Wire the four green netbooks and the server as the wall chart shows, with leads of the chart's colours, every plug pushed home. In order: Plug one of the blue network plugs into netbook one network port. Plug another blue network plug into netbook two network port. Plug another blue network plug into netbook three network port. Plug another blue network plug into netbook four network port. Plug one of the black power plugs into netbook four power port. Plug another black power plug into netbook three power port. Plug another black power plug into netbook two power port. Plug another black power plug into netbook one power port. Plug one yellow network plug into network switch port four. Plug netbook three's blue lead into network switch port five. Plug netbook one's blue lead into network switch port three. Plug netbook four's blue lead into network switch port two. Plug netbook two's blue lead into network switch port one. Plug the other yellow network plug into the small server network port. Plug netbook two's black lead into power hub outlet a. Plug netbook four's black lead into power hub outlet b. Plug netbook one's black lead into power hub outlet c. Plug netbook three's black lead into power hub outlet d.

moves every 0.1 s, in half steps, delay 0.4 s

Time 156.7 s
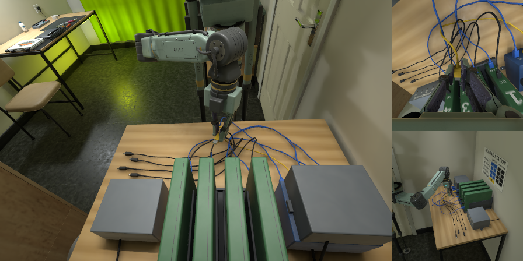C548 R511609341491599486588501452014e452571413

R631502481499472498500e585496433
R627506476499474498500e590502436
R622510467497474499500e592506441
R594516460497480499500e578510455
R556524454497488499500e554518467
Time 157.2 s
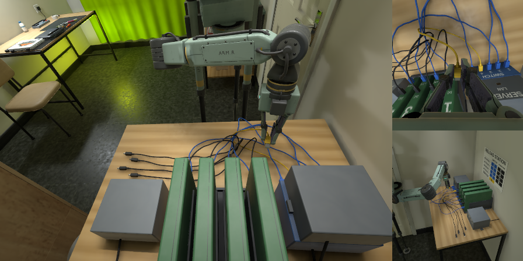C548 R546610336496599485597501476014e471568392

R523526454499494498500e526516483
R503520465e513514489
R497512478e503508497
R498506488e501504497
R497504492
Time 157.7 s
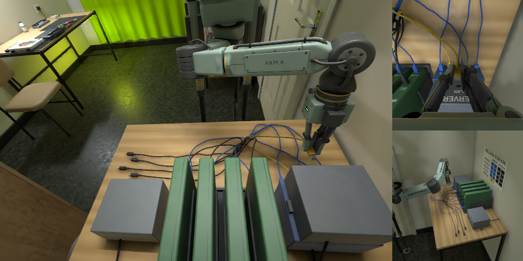C548 R570614326499599484600500493014e492570378

R499502496
hold
hold
hold
R499500496
